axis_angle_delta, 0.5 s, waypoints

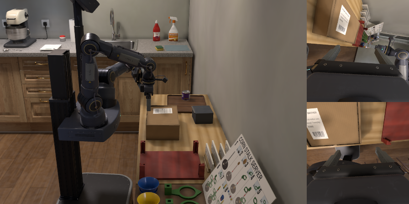R 383 -200 211, 0 0 -100, 8 -100 0, 110. L 334 62 237, 43 -80 -42, 20 -37 91, 110. Base. Camera 527 -1899 938, -6 92 -39, 100 7 0

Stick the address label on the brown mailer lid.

done
